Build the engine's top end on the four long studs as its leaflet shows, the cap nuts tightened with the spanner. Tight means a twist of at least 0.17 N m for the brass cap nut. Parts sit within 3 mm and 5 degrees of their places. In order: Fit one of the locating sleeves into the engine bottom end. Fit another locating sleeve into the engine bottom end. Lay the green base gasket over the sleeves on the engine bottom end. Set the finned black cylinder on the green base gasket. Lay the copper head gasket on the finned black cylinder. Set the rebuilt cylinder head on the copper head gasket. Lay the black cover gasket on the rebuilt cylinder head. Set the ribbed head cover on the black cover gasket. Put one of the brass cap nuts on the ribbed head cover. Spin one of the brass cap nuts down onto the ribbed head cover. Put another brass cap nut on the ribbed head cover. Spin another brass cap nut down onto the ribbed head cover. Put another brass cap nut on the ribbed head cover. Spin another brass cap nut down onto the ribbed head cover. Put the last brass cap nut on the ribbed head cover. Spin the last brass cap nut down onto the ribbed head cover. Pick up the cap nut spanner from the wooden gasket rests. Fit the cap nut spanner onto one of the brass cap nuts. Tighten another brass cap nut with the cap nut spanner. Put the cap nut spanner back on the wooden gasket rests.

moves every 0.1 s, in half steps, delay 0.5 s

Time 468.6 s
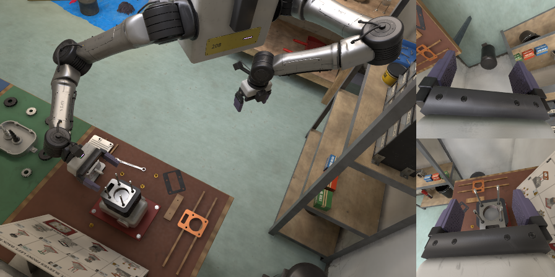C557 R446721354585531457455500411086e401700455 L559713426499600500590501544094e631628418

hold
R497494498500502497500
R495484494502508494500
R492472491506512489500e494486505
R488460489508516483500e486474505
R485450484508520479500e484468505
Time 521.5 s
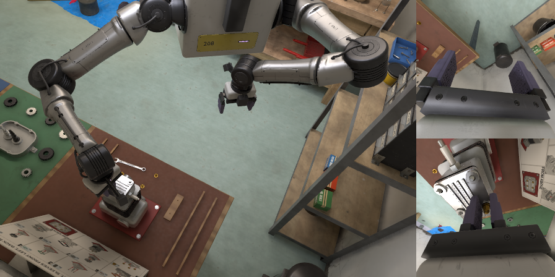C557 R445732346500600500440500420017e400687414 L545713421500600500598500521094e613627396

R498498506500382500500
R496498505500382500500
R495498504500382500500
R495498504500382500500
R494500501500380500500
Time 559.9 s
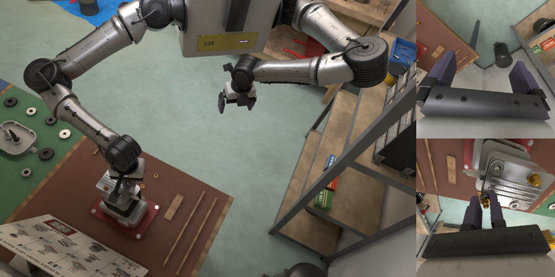C557 R461731353500600500400500493017e401680408 L545713421500600500598500521094e613627396

hold
R500500500500548500500
R500500500500596500500
R500500500500618500500
R500500500500618500500
R500500500500618500500
R500500500500620500500
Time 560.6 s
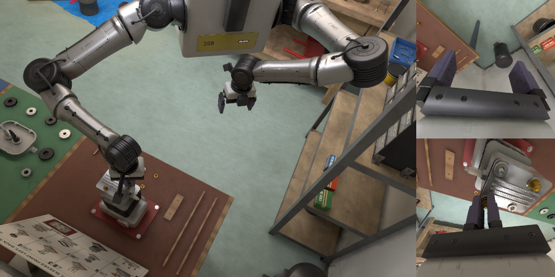C557 R461731353500600500400500504010e401680408 L545713421500600500598500521094e612627396

R500500500500618500500
R500500500500618500500
R500500500500618500500
R500500500501620498500
R500500500501620498500
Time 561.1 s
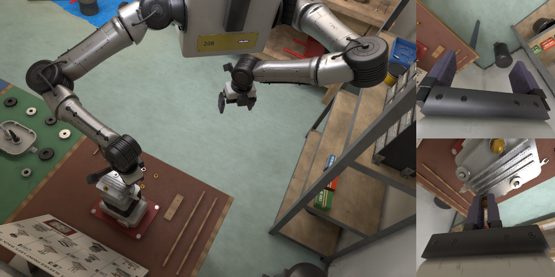C557 R461731353500600500457501590010e401683409 L545713421500600500598500521094e613627396

R500500500500618500500
R500500500500618500500
R500500500501618498500
R500500500501618498500
R500500500500618500500
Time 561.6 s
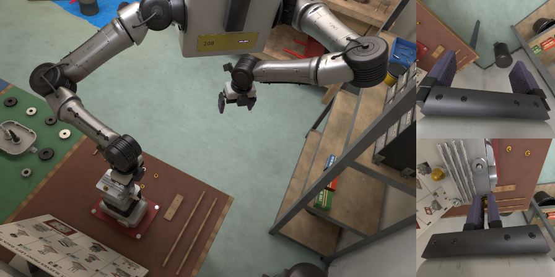C557 R461731353500600500561500580010e402687410 L545713421500600500598500521094e613627396

R500500500500618500500
R500500500500618500500
R500500500501618498500
R500500500501620498500
R500500500500618500500
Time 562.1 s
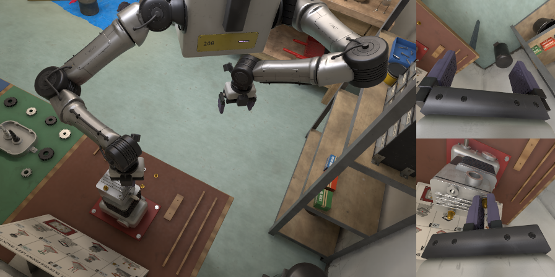C557 R461731353500600500599500484010e404692411 L545713421500600500598500521094e613627396

R500500500500618500500
R500500500500620500500
R500500500500610500507
R500500500500570500500e510516503
R500500500500526500500
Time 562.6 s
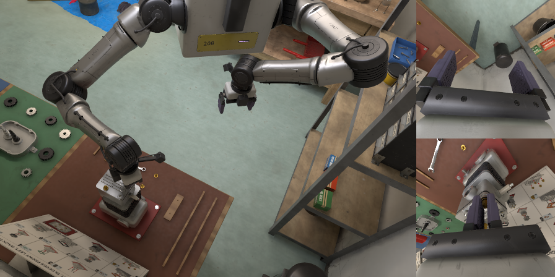C557 R461731353500600500531500405010e407699413 L545713421500600500598500521094e613627396

hold
R502500501500492500500
R500500500500450500500
R500500500500406500500e470450487
R498500499500386500500
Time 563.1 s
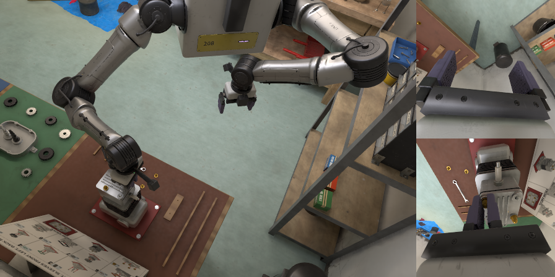C557 R461731353500600500458500409017e411705415 L545713421500600500598500521094e613627396

R498498499500382500500
R502500501501382498500
R502500501500382500500
R498500499500382500500
R500500500500382500500
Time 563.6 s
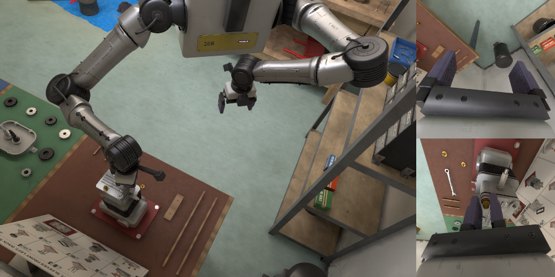C557 R461731353500600500512500401017e407698413 L545713420499600500598500521094e613627396

R500500500500382500500
R500500500500380500500
R500500500500380500500
R500500500500382500500
R500500500500382500500
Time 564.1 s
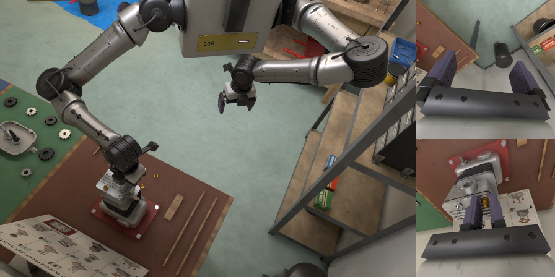C557 R461731353500600500594500465017e404692411 L545713421500600500598500521094e613627396

R500500500500382500500
R500500500500382500500
R500500500500382500500
R500498500500382500500
R500500500500382500500
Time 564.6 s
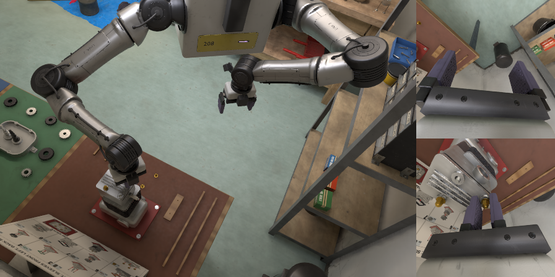C557 R461731353500600500574500567017e402687410 L545713421500600500598500521094e613627396

R500500500500382500500
R500500500500382500500
R500500500500380500500
R500500500500380500500
R500500500500382500500
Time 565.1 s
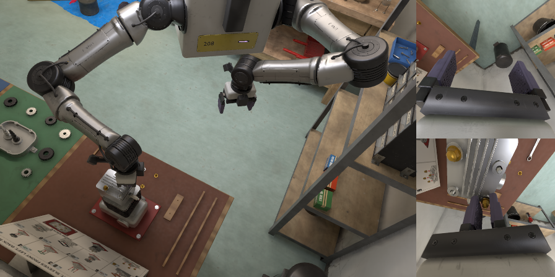C557 R461731353500600500475500597017e401684409 L545713421500600500598500521094e613627396

R500498500498390499492
R500500500500430500500
R500500500500474500500
hold
hold
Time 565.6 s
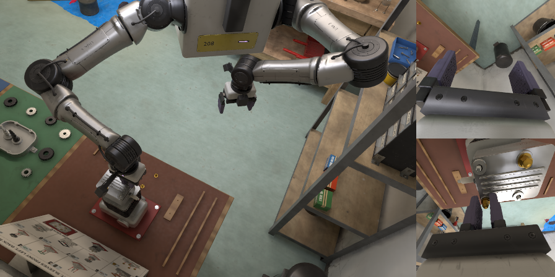C557 R461731353500600500402500522017e401681408 L545713421500600500598500521094e613627396

hold
hold
hold
R500500500500548500500
R500500500500596500500
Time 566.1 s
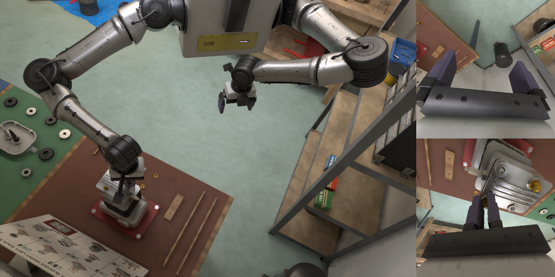C557 R461731353500600500400500491010e400680408 L545713421500600500598500521094e613627396

R500500500500616500500
R500500500500618500500
R500500500500620500500
R500500500500620500500
R500500500500618500500
R500500500500618500500
R500500500500618500500
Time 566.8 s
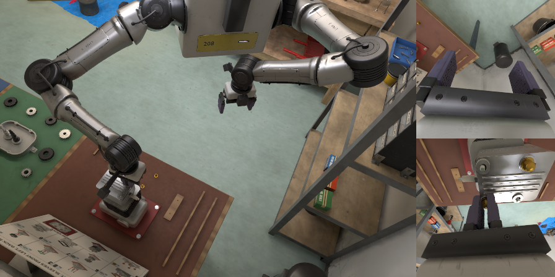C557 R461731353500600500416500554010e401682409 L545713421500600500598500521094e613627396

R500500500501618498500
R500500500501618498500
R500500500500620500500
R500500500500620500500
R500500500500618500500
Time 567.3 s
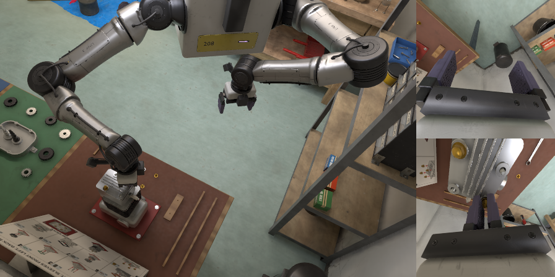C557 R461731353500600500510501600010e402686410 L545713421500600500598500521094e613627396

R500500500500618500500
R500500500500618500500
R500500500501618498500
R500500500501618498500
R500500500500618500500
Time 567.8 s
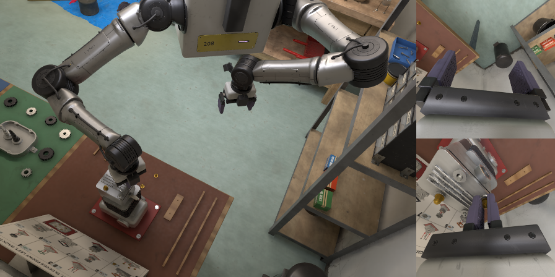C557 R461731353500600500593500537010e403690411 L545713421500600500598500521094e613627396

R500500500500618500500
R500500500500620500500
R500500500500620500500
R500500500500618500500
R500500500500610500507e517526508
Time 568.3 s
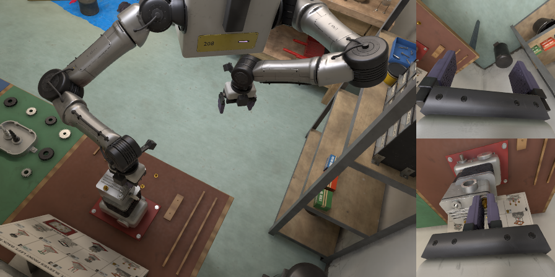C557 R461731353500600500576500435010e406696412 L545713421500600500598500521094e613627396

R500500500500570500500
R500500500500526500500
hold
R500502500500492500500
R500500500500450500500
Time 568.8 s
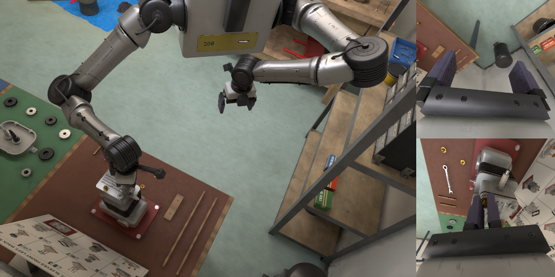C557 R461731353500600500478500402010e410704414 L545713421500600500598500521094e613627396

R500500500500406500500e472454487
R500498500500386500500
R498498499500382500500
R502500501500382500500
R500502500500382500500
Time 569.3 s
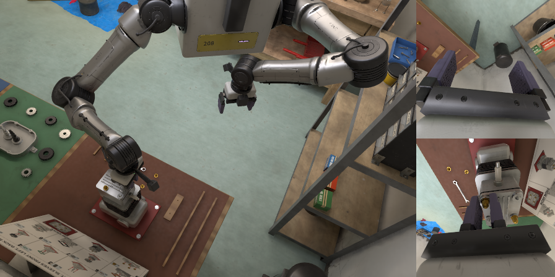C557 R461732353500600500464500407017e410704414 L545713421500600500598500521094e612627396

R500500500501382498500
R500500500501380498500
R500500500500380500500
R500500500500382500500
R500498500500382500500
